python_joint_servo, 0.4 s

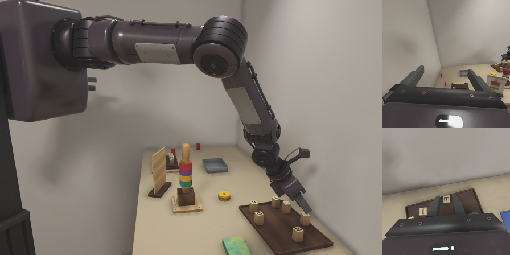R joints 80 88 -126 82 -23 -25 -38, 383 -689 69, 30 -52 -80, -86 -51 0, 29. L joints -20 31 36 133 -57 12 -142, 451 216 399, 70 -71 -7, -70 -67 -24, 110. Torso joints 826. Base. Camera -397 -720 475, 86 45 -23, 46 -89 0
right.servo_j([1.392, 1.531, -2.197, 1.438, -0.396, -0.441, -0.657])
right.gripper.move(0.029)
left.servo_j([-0.352, 0.535, 0.626, 2.322, -0.998, 0.209, -2.481])
left.gripper.move(0.110)
torso.move(0.826)
base.move(0.000, 0.000, 0.000)

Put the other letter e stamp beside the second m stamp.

right.servo_j([1.362, 1.497, -2.211, 1.409, -0.363, -0.434, -0.632])
